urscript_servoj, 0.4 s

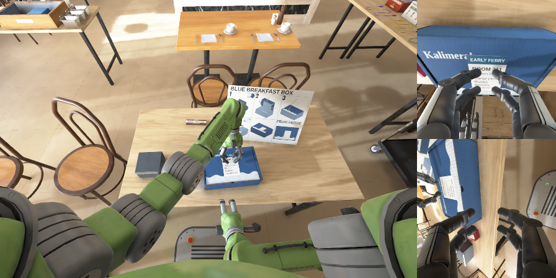R joints -95 -62 34 122 105 113 50, 228 -73 117, 61 6 -79, -79 -7 -61, 40, tips 19 -28 147, 18 28 147, -18 28 147, -18 -28 147. L joints -32 25 36 31 140 138 -102, 455 -104 116, -34 -4 -94, 10 -99 0, 18, tips 18 17 147, 18 -17 147, -18 -18 147, -18 18 147. Torso joints 771. Base. Head 0 57. Camera 105 -2 825, 54 0 -84, 0 -100 0
servoj([-1.6500, -1.0742, 0.5885, 2.1220, 1.8279, 1.9766, 0.8681]) # right
rq_move(175) # right
set_thumb([0.019, -0.028, 0.147]) # right
set_index([0.018, 0.028, 0.147]) # right
set_middle([-0.018, 0.028, 0.147]) # right
set_ring([-0.018, -0.028, 0.147]) # right
servoj([-0.5665, 0.4371, 0.6341, 0.5442, 2.4514, 2.4108, -1.7811]) # left
rq_move(218) # left
set_thumb([0.018, 0.017, 0.147]) # left
set_index([0.018, -0.017, 0.147]) # left
set_middle([-0.018, -0.018, 0.147]) # left
set_ring([-0.018, 0.018, 0.147]) # left
set_torso([0.771])
set_base([0.000, 0.000, 0.0000])
set_head([0.0007, 0.9936])

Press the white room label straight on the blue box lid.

servoj([-1.6441, -1.0735, 0.5860, 2.1219, 1.8325, 1.9693, 0.8682]) # right
set_middle([-0.018, 0.028, 0.146]) # right
servoj([-0.6389, 0.1713, 0.8304, 0.6813, 2.3977, 2.5171, -1.7702]) # left
rq_move(254) # left
set_thumb([0.018, 0.007, 0.147]) # left
set_index([0.018, -0.008, 0.147]) # left
set_middle([-0.018, -0.009, 0.147]) # left
set_ring([-0.018, 0.009, 0.147]) # left
set_base([0.000, 0.000, -0.0003])
set_head([-0.0008, 0.9921])
